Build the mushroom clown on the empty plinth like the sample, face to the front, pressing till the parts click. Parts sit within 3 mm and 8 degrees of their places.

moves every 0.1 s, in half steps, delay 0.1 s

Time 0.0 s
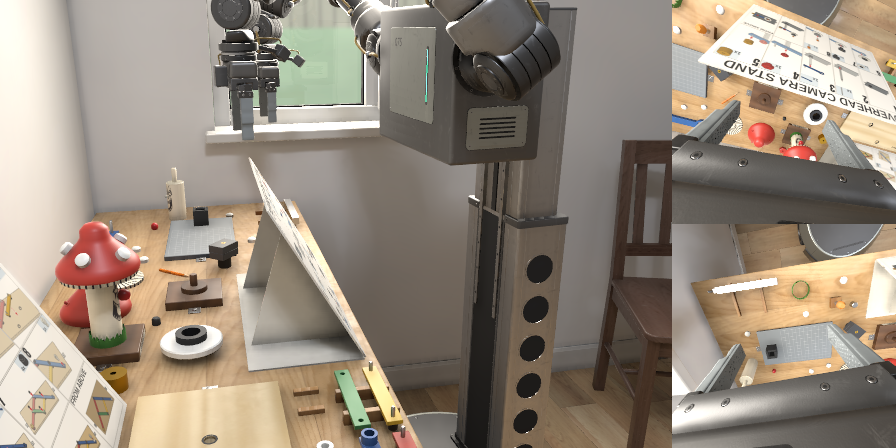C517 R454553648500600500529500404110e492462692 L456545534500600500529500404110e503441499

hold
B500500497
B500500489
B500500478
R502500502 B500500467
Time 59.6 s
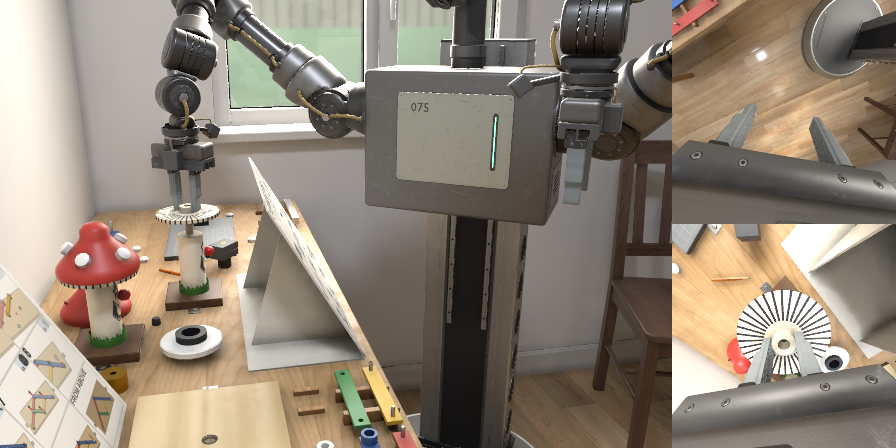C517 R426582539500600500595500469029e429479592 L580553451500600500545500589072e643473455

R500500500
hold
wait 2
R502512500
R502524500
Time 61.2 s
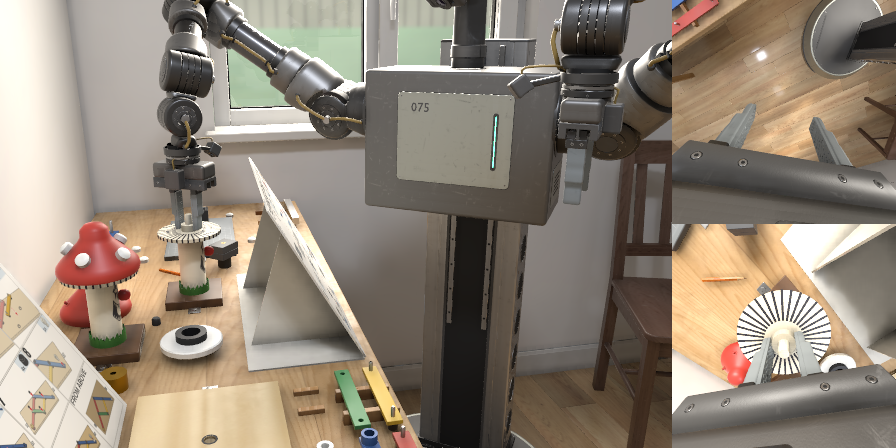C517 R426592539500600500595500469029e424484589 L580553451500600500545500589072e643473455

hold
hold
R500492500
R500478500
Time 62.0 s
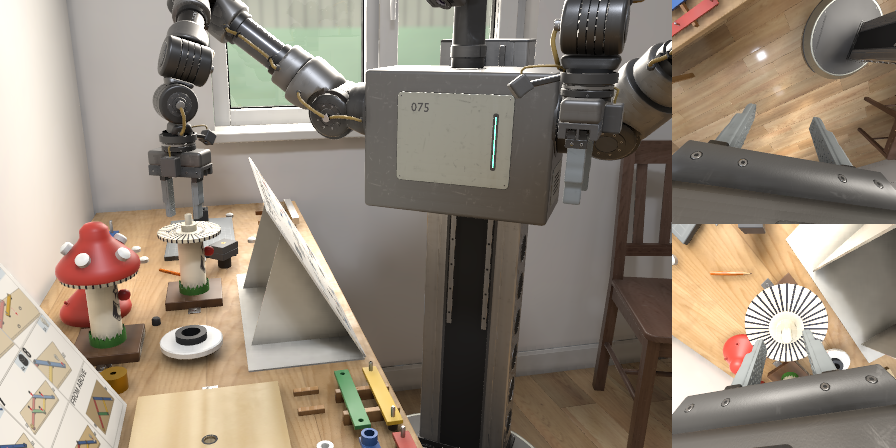C517 R424584538499600500597500476049e427480591 L580553451500600500545500589072e643473455

R420502458500442500510
R404534455500428500500
R398554457500422500500e472528421
R400562463500424502500
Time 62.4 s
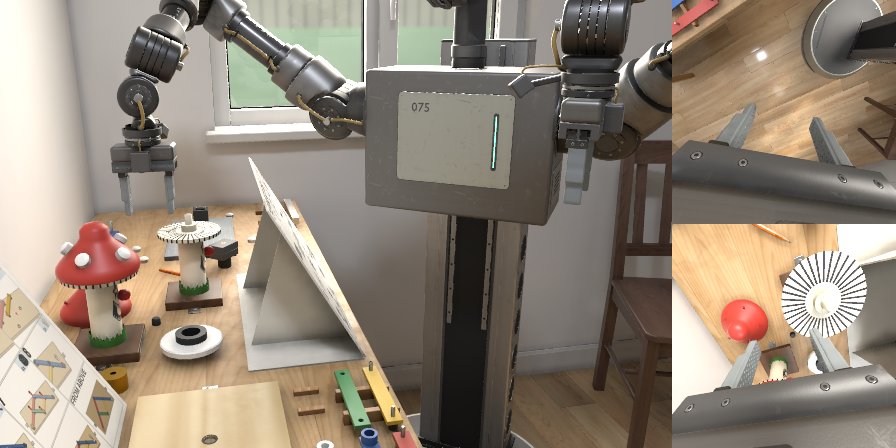C517 R408583529500600500598500519066e425481581 L580553451500600500545500589072e643473455

R409556474500432502500
R419548484500444502500
R438534491500462502500
R462524496498476502500
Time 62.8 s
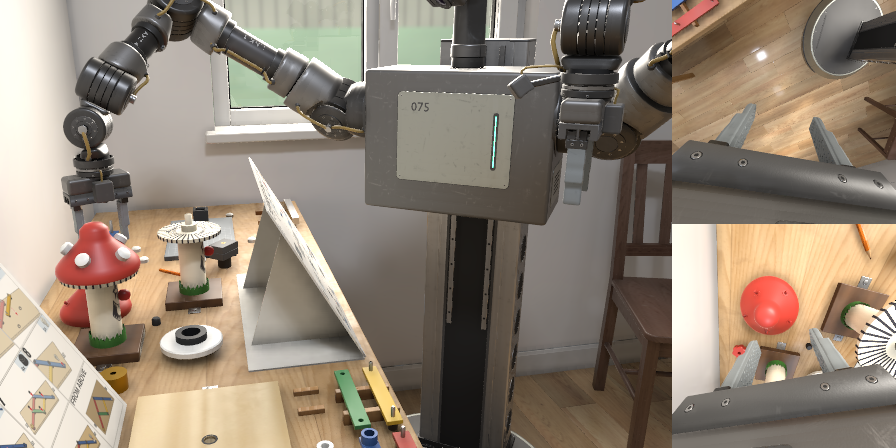C517 R388595523501600501577499564066e420489566 L580553451500600500545500589072e643473454

R480514501498488502500
hold
hold
R502500500500500500500
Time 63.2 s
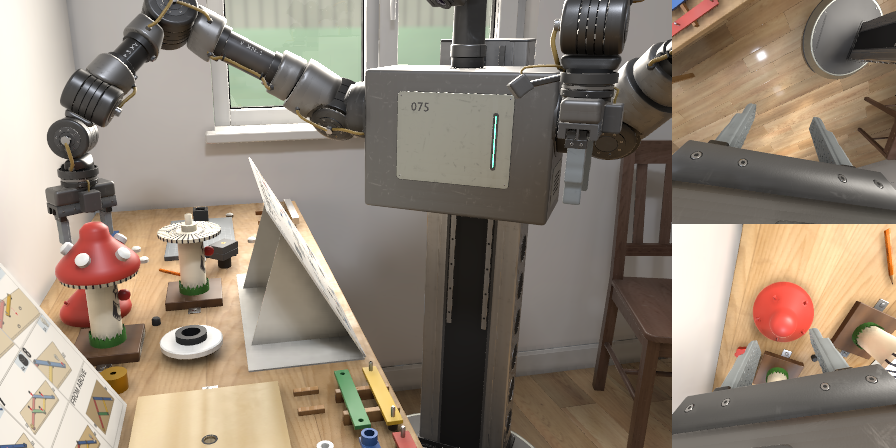C517 R382598522500600500569500573066e418492563 L580553451500600500545500589072e643473454

hold
R500506500
R498516498
R498532498
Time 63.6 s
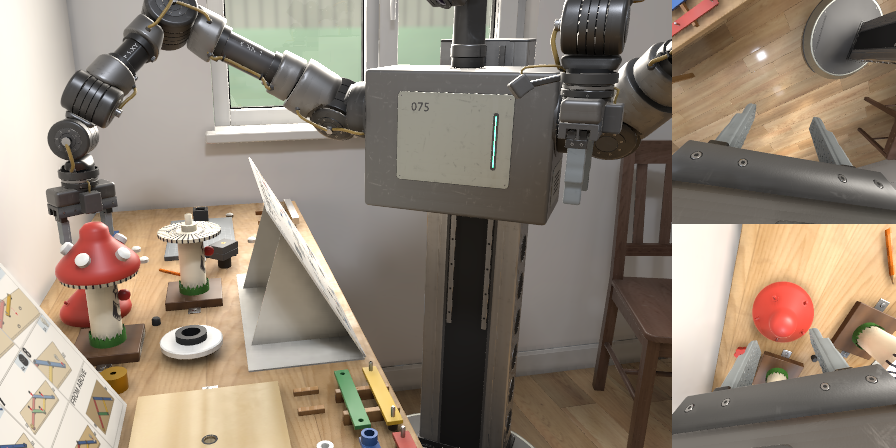C517 R382599522500600500569500573066e418492563 L580553451500600500545500589072e643473454

R498548498
R500556500
R500550500
R500536500
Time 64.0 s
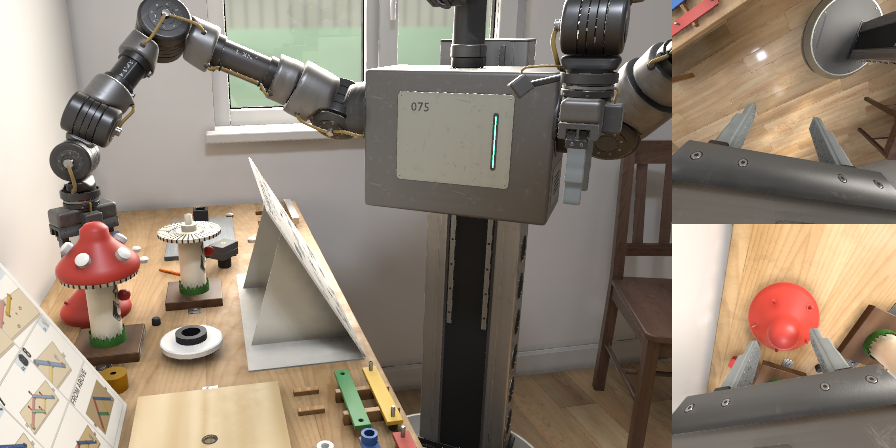C517 R382608522500600500569500573066e416498561 L580553451500600500545500589072e643473454

R500524500
R502514500
hold
R500500500
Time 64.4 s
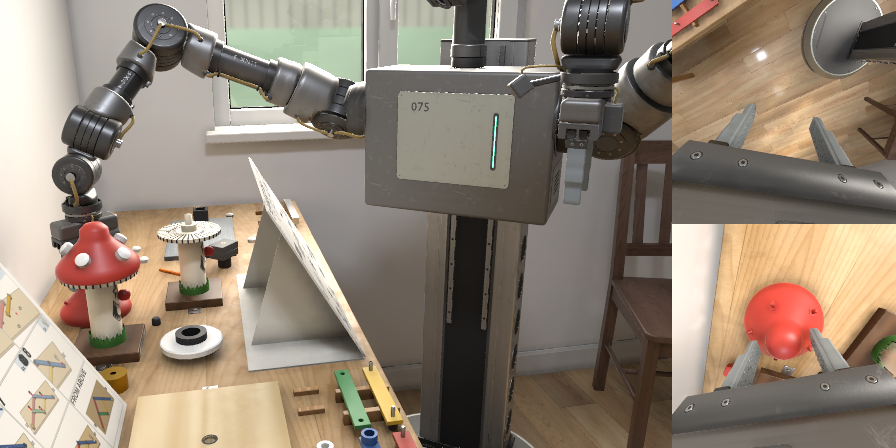C517 R382614522500600500569500573066e414502559 L580553451500600500545500589072e643473454

R500498500500500500460
R500498500500500500460
R500500500500500500460
R500500500500500500460
R500500500500500500490
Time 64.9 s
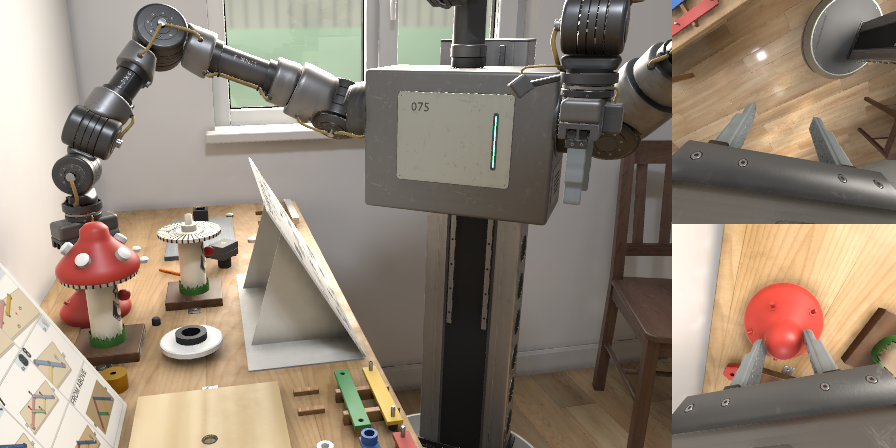C517 R382614522500600500569500573051e414502559 L580553451500600500545500589072e643473454

R500500500500500500490
R500500500500500500490
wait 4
R500486500
R500468500500502500500
R504440502500512500500
R508414506500524500500
